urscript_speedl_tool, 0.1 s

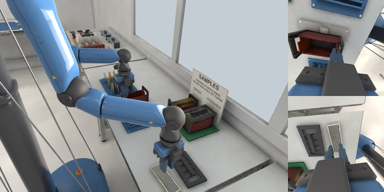R 94 596 458, 0 100 0, -86 0 -52, 20. L -95 588 931, 0 100 0, -91 0 -42, 2. Base. Camera 1478, 1 54 84, 100 -2 0

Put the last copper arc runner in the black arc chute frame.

speedl(in_tool([0.000, 0.000, 0.000, 0.00, 0.00, 0.00]), a=5) # right
rq_move(200) # right
speedl(in_tool([0.000, 0.000, 0.003, 0.00, 0.00, 0.00]), a=5) # left
rq_move(224) # left
set_base([0.000, 0.000, 0.00])
